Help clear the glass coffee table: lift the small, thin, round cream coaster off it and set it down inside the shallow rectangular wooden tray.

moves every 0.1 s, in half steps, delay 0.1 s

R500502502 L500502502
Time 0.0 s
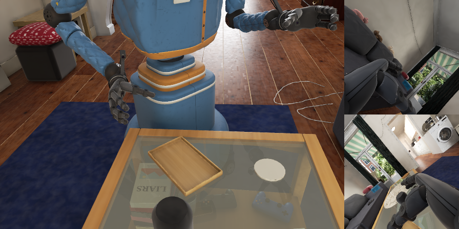C533 R469596416581517444445493417096t517487622i529606624m506607625r482607621e394550499 L594555445464493407408522533096t517513622i529394624m506393625r482393621e568583570

Rm500498500
Rm500481499r501490501
Rm500456486r504458495
Ri500499500m500445464r505437468
Rm500459458r503449449
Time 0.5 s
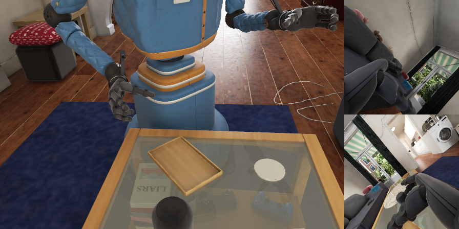C533 R469596416581517444444493417085t517487622i529606624m506572617r485577620e394550499 L594555445464493407408522533096t517513622i529394624m506393625r482393621e568583570

Rm500482470r501478455
Rr500497477
Rm500499494r500500492
Rm500500495r500500497
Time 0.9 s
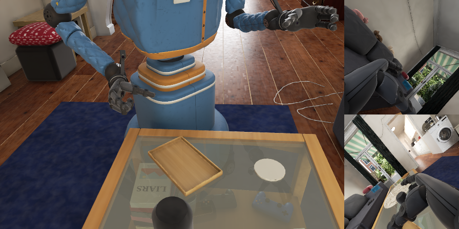C533 R469596416581517444444493417071t517487622i529605624m506544579r487540569e394550499 L594555446464493407408522533096t517513622i529394624m506393625r482393621e568583570

R506502499498498502500
R515506495497492508500
R530510491496484513500
R547512486492478521500
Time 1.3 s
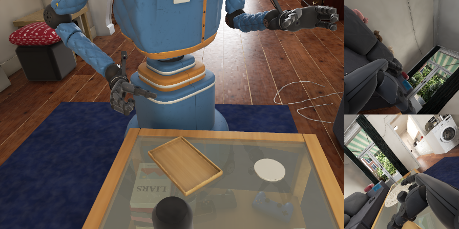C533 R471597416583519447448490415071t517487622i529605624m506544575r487540567e394551498 L594555446464493407408522533096t517513622i529394624m506393625r482393621e568583570

R562516481489472526500
R573520477486466532500
R580522476486464534500
R582522476486464534500
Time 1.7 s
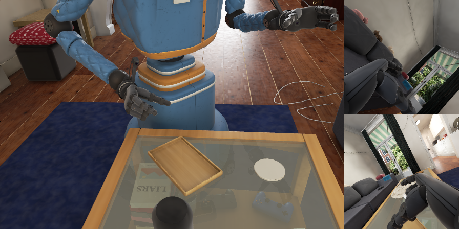C533 R486601412587533464472473408071t517487622i529605624m506544575r487540567e396556490 L594555445464493407408522533096t517513622i529394624m506393625r482393621e568583570

R582522476487464536500
R582522476487462536500
R582520476486462534500
R579522478486464534500e607574524
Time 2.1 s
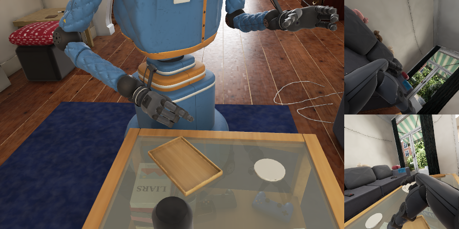C533 R504607407583554484508461408071t517487622i529605624m506544575r487540567e404566481 L594555446464493407408522533096t517513622i529394624m506393625r482393621e568583570

R579524480486464534500e607566503
R579530478488464534500
R582528476488464534500
R582528476487464536500
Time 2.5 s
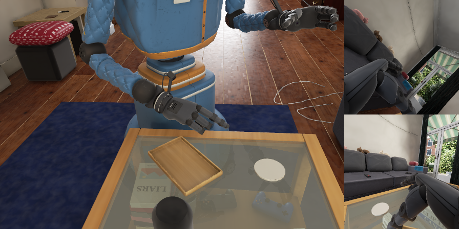C533 R522612402569572498542458420071t517487622i529605624m506544575r487540567e424579479 L594555446464493407408521533096t517513622i529394624m506393625r482393621e568583570

R583530479485464536500
R583532479486464534500
R583534481486464534500
R581536480486462534500
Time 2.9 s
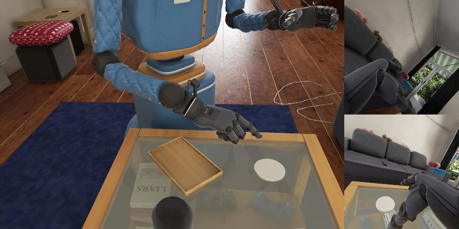C533 R540620397547588506572466440071t517487622i529605624m506544575r487540567e439583460 L594555446464493407408522533096t517513622i529394624m506393625r482393621e568583570

R579538482486462534500
R577544481486464534500
R570546486486466532500
R555546490489470528500
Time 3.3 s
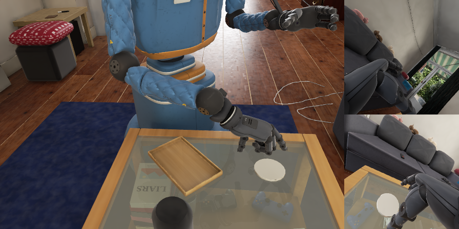C533 R556630393520598505593483466071t517487622i529605624m506544575r487540567e458579441 L594555446464493407408522533096t517513622i529394624m506393625r482393621e568583570

R538542493490476523500
R523536496493482517500
R511528498494488513500
R504520501497492508500
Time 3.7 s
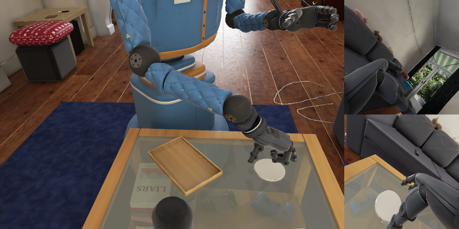C533 R563638391503600501599497484071t517487622i529605624m506544575r487540567e475572433 L594555446464493407408521533096t517513622i529394624m506393625r482393621e568583570

R502512500497496504500
hold
hold
hold
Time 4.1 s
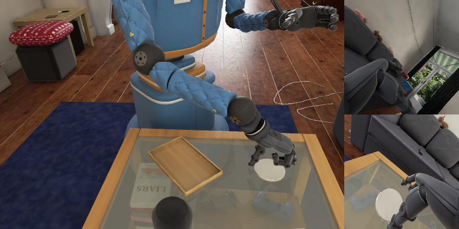C533 R563640391500600500599500486071t517487622i529605624m506544575r487540567e478571433 L594555446464493407408522533096t517513622i529394624m506393625r482393621e568583570

R498504502
R497508504
R499510506
R499510506
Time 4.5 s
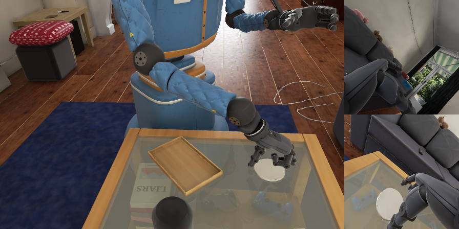C533 R563641391500600499599499486071t517487622i529605624m506544575r487540567e478571433 L594555446464493407408522533096t517513622i529394624m506393625r482393621e568583570

R497512506
R497512504
R497512504
R499510504
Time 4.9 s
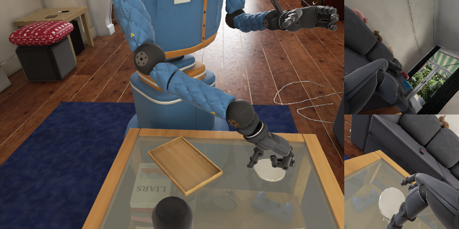C533 R563644392500600500599500486071t517487622i529605624m506544575r487540567e478571434 L594555446464493407408522533096t517513622i529394624m506393625r482393621e568583570

R497512506
R497512504
R498512502
R500512500500500498500
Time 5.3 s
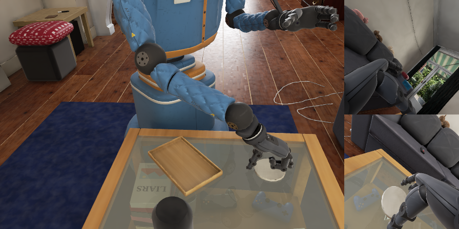C533 R563646393500600500599500486071t517487622i529605624m506544575r487540567e479572434 L594555446464493407408522533096t517513622i529394624m506393625r482393621e568583570

R500512502
R500510502
R500512500
R500514500
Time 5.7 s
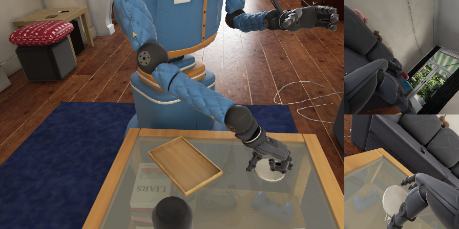C533 R563648393501600500599499486072t517486622i529605624m506544575r487540567e480571434 L594555446464493407408522533096t517513622i529394624m506393625r482393621e568583570

R498500502
Rt500503501i500501500
Rt500503501
hold
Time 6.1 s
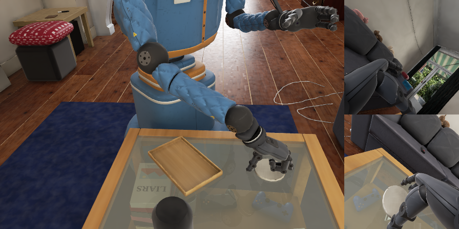C533 R563648393501600500599499486072t517486622i529606623m506544575r487540567e481571434 L594555446464493407408521533096t517513622i529394624m506393625r482393621e568583570

Ri500499500
hold
Rt500507502i500496501
Rt500508502i499492502
R498502500500500500500t500507502i499493502
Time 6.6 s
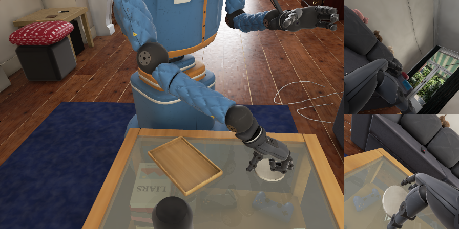C533 R563648393501600500599499486071t517487622i529605624m506544575r487540567e481571434 L594555446464493407408522533096t517513622i529394624m506393625r482393621e568583570

Rt500506502i499493502m500500499r500500499
Rt500506502i499493502m500500497r500500497
hold
Rm500500497r500500497
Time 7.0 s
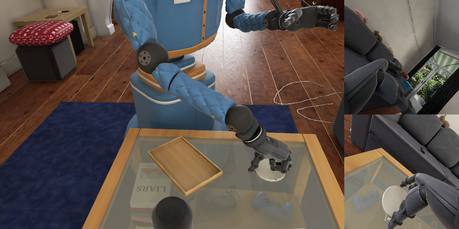C533 R563648393501600500599499486062t517493624i528598626m506544574r487540566e481571434 L594555446464493407408522533096t517513622i529394624m506393625r482393621e568583570

R498506502m500500497r500500497
Rm500500497r500500497
hold
R498504502m500500497r500501498
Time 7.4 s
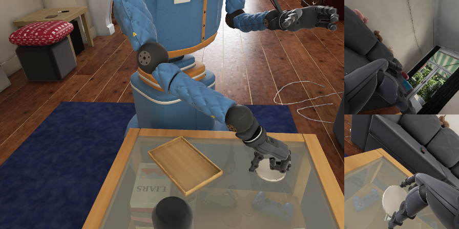C533 R563647393501600500599499486060t516494624i528597626m506544569r487540561e481571434 L594555446464493407408522533096t517513622i529394624m506393625r482393621e568583570

hold
R498502502
hold
hold
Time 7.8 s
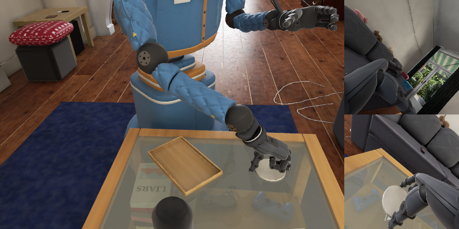C533 R563647393501600500599499486060t516494624i528596626m506544567r487541560e480571434 L594555446464493407408522533096t517513622i529394624m506393625r482393621e568583570

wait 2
R498500502
hold
R500500500m500501499r500501499
Ri500496500
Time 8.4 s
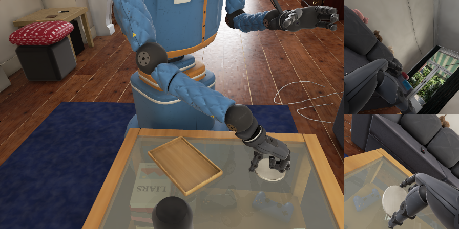C533 R563647393501600500599499486059t516495624i528596626m506544567r487541560e480571434 L594555446464493407408522533096t517513622i529394624m506393625r482393621e568583570

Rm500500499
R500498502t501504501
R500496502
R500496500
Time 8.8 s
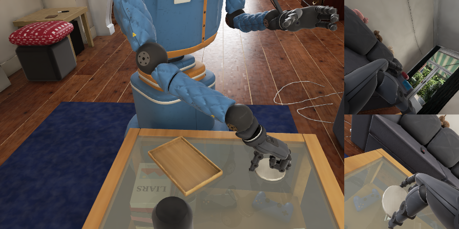C533 R563647393501600500599499486059t517494624i528596626m506544566r487542559e480571434 L594555446464493407408522533096t517513622i529394624m506393625r482393621e568583570

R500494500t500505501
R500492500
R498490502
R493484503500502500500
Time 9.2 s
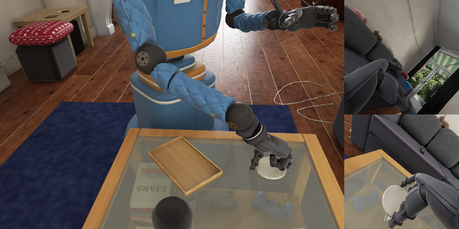C533 R563645393501600500599499486056t517497625i528594626m506544566r487542559e479572434 L594555446464493407408522533096t517513622i529394624m506393625r482393621e568583570

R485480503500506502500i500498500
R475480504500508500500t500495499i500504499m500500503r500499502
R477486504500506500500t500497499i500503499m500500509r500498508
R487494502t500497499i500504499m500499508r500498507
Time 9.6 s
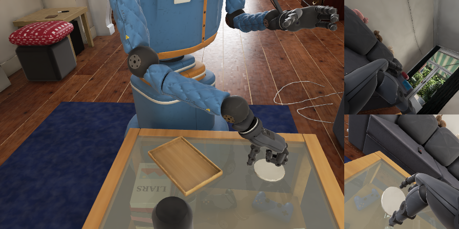C533 R559641393501600500598499482056t517496625i528594626m506544568r487541560e473574435 L594555446464493407408522533096t517513622i529394624m506393625r482393621e568583570

Rm500500506
Rm500500502r500500502
R502502500t500495499i500506500
R510504500500498500500t500492498i501509499
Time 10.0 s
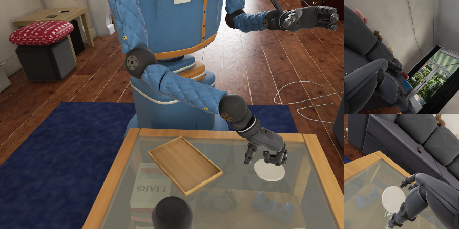C533 R558641394500600500598500481059t517495624i528597625m506544575r487540567e471574435 L594555446464493407408522533096t517513622i529394624m506393625r482393621e568583570

R514506499500496500500
R514512499500494500500
R513512498500494498500
R509510498
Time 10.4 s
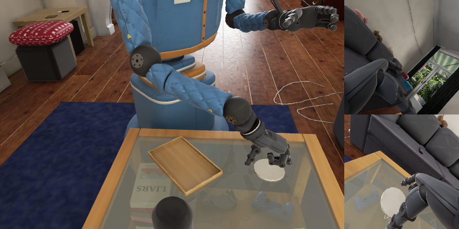C533 R561642393500600500599500485070t516488622i529604624m506544575r487540567e475573434 L594555446464493407408522533096t517513622i529394624m506393625r482393621e568583570

R504506499500498500500
hold
hold
hold
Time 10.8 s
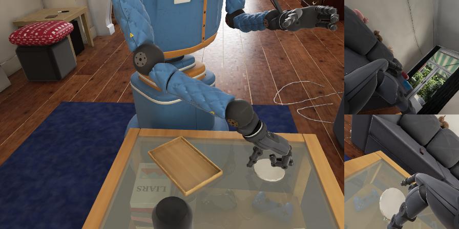C533 R562643393501600500599499486070t516487622i529604624m506544575r487540567e478572434 L594555446464493407408522533096t517513622i529394624m506393625r482393621e568583570

hold
hold
R498502502
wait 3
R500504502
R498508502
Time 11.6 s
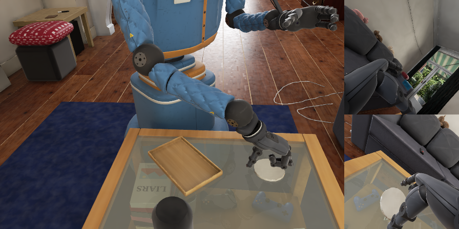C533 R562643393500600500599500486070t516487622i529604624m506544575r487540567e477572434 L594555446464493407408522533096t517513622i529394624m506393625r482393621e568583570

R498510500
R498512500
R500512500498500498500
R498512502
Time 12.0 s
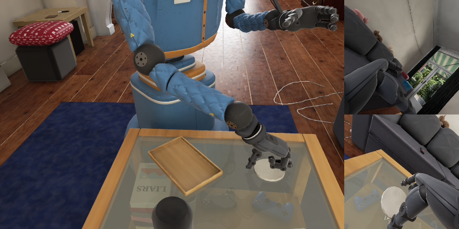C533 R562645393501600500599499486070t516487622i529604624m506544575r487540567e478572434 L594555446464493407408522533096t517513622i529394624m506393625r482393621e568583570

R498512502500500500500
R500512500
R500512500
R500512502
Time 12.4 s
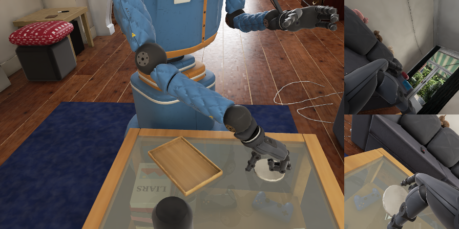C533 R562648393501600500599499486071t517487622i529604624m506544575r487540567e480572434 L594555446464493407408522533096t517513622i529394624m506393625r482393621e568583570

R500500500
R498500502
Rt501502501
Ri500502500
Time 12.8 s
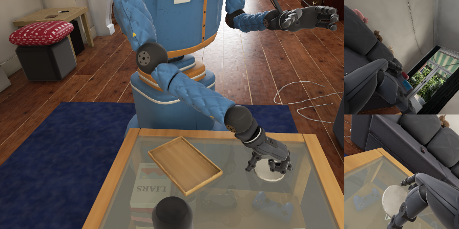C533 R562648393501600500599499486072t517486622i529605624m506544575r487540567e480571434 L594555446464493407408521533096t517513622i529394624m506393625r482393621e568583570

hold
hold
Rt501503501i500495501
Rt500505502i499491502
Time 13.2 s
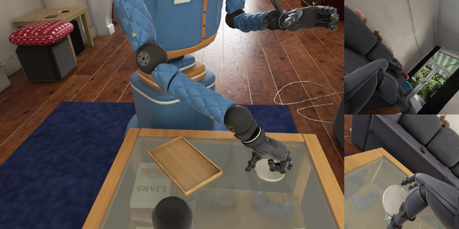C533 R562648393501600500599499486071t517487622i529606623m506544575r487540567e480571434 L594555446464493407408522533096t517513622i529394624m506393625r482393621e568583570

hold
hold
Rt500504501
Rt500506501i499494501m500500499r500500499
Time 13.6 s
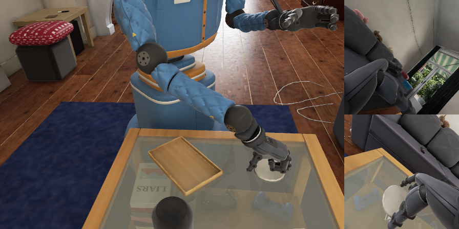C533 R562648393501600500599499486065t517490623i528599625m506544575r487540567e480571434 L594555446464493407408522533096t517513622i529394624m506393625r482393621e568583570

Rt500507502i499492501m500500497r500500497
hold
Rm500500497r500500497
Rt501505501i500495501m500500497r500500497
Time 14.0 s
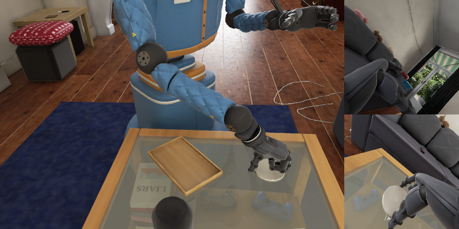C533 R562647393501600500599499486060t516493624i528596625m506544572r487540564e480571434 L594555446464493407408522533096t517513622i529394624m506393625r482393621e568583570

R496504501m500500497r500500497
Ri500494501m500500497r500500497
R498502502
Rt500505501m500500497r500501498
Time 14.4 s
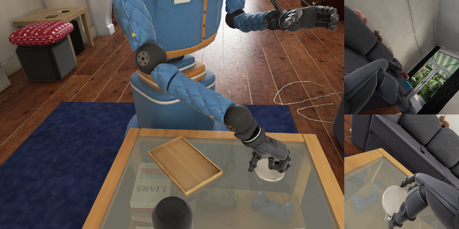C533 R562647393501600500599499486059t517494624i528595625m506544568r487540561e480572434 L594555446464493407408522533096t517513622i529394624m506393625r482393621e568583570

hold
Rt500504501i500495500m500500499
R498500500r500501500
Ri500496500m500500501r500500501
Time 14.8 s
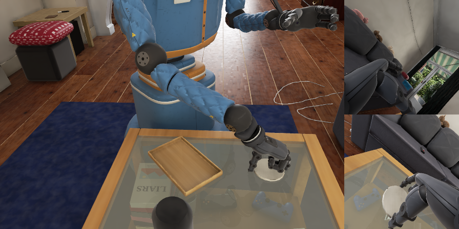C533 R562647393501600500599499486059t516494624i528595625m506544566r487541559e479572434 L594555446464493407408522533096t517513622i529394624m506393625r482393621e568583570

Rt501503501i500498501m500500502
R500498502t501502501m500500503r500500502
Rt501501500i500498500m500500503r500500502
R500498500t501503501i500496501r500500502
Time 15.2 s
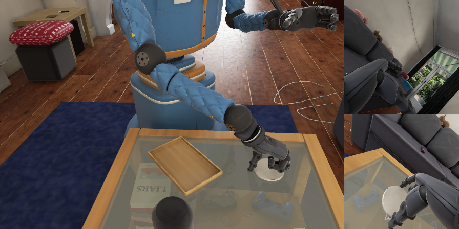C533 R562647393501600500599499486060t517494624i528595625m506544569r487541561e479572434 L594555446464493407408522533096t517513622i529394624m506393625r482393621e568583570

Rt500506501i500495500m500501500
R500496500t500505501m500500498r500500499
R500494502t500506501
R498492502t500504501i500496501r500500498
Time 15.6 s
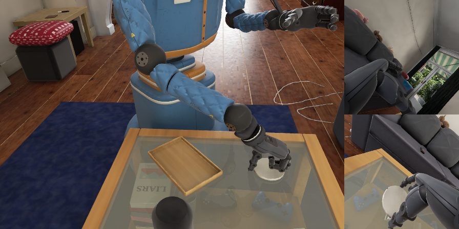C533 R562646393501600500599499486059t517494624i528595625m506544569r487541561e479572434 L594555446464493407408522533096t517513622i529394624m506393625r482393621e568583570

R498490500t500503501i500497501r500500499
R496486501500502500500t500502501i500497501m500500501r500500501
R489482502500504500500t500501500i500498500m500500502
R479478504500508500500t501505501i500496500m500500501
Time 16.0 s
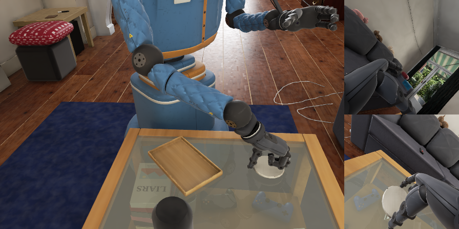C533 R561644393501600500599499485059t516494624i528594625m506544569r487541561e477572434 L594555446464493407408522533096t517513622i529394624m506393625r482393621e568583570

R464478508500510500500t500500499i500504500m500500506r500499505
R448480509500512500500
R448486509500512500500t500498499
Rr500500502
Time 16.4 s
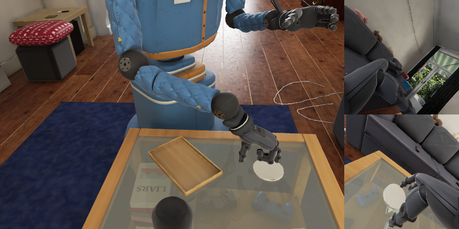C533 R552639394501600500597499477058t517496623i528597625m506543574r487540566e466576437 L594555446464493407408522534096t517513622i529394624m506393625r482393621e568583570

Rr500500501
R502502500
hold
R504502501t500496500i500504500
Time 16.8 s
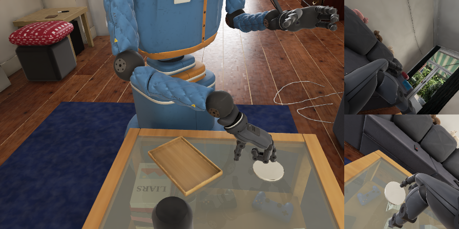C533 R551638395501600500597499476059t517495623i528597625m506544575r487540567e462577438 L594555446464493407408522533096t517513622i529394624m506393625r482393621e568583570

R521504498500494500500t500492498i501508498
R536508494500490500500
R542516493500488500500
R540522495500488500500t500498500
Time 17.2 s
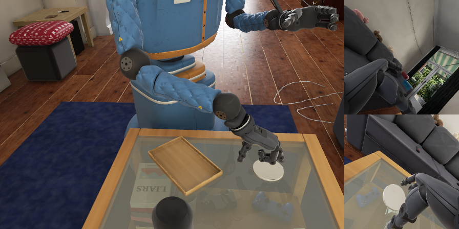C533 R556640394501600500598499480070t517488622i529605624m506544575r487540567e467576436 L594555446464493407408522533096t517513622i529394624m506393625r482393621e568583570

R529518497500492500500
R514512499500496500500
R504506501498498500500
hold
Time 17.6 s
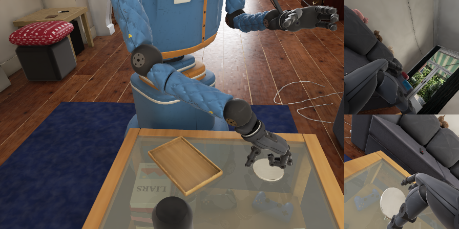C533 R561643393500600500599500486071t516487622i529605623m506544575r487540567e476572434 L594555446464493407408522533096t517513622i529394624m506393625r482393621e568583570

hold
hold
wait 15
R500504500
R502510500
